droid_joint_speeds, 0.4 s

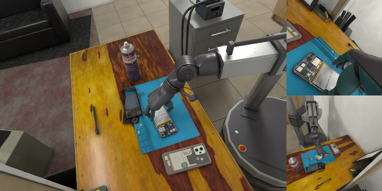R joints 60 87 134 13 -52 -24, 445 -596 35, -3 -2 -100, 76 -65 -1, 67, tips 15 6 122, 24 88 123, 7 89 123, -9 31 77, -18 32 67. Torso joints 530. Camera 762 -408 665, -47 -38 -80, -47 87 -13

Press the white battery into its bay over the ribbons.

[0.00, 0.01, 0.002, 0.00, -0.01, 0.00, 0.40, 0.000, 0.018, 0.001, 0.000, -0.015, 0.000, 0.000, -0.018, 0.000, 0.000, 0.000, 0.000, 0.000, 0.000, 0.003, 0.000]
